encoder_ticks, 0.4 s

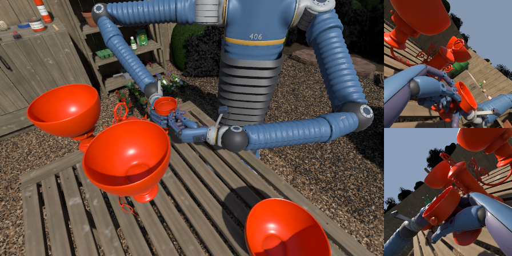R joints 107 84 -141 130 108 37 52, 568 -306 156, 41 91 -1, 91 -41 1, 28, tips 14 4 145, 22 51 142, 6 43 138, -11 56 139. L joints 65 16 -76 91 139 -30 20, 595 -299 190, -72 -70 2, -69 71 10, 0, tips 22 -28 144, 26 -50 141, 5 -31 67, -8 -29 61. Torso joints 321. Camera 1111 -133 651, -70 -14 -70, -17 99 -3
3271,3000,444,3531,3273,2468,2644,28,14,4,145,22,51,142,6,43,138,-11,56,139,2785,2235,1188,3079,3626,1702,2273,0,22,-28,144,26,-50,141,5,-31,67,-8,-29,61,321

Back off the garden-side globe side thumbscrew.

3270,2998,443,3529,3272,2467,2653,12,16,15,147,21,40,138,6,43,138,-11,53,138,2957,2253,1009,3097,3644,1695,2666,0,24,-36,143,20,-41,139,5,-30,68,-8,-29,61,322
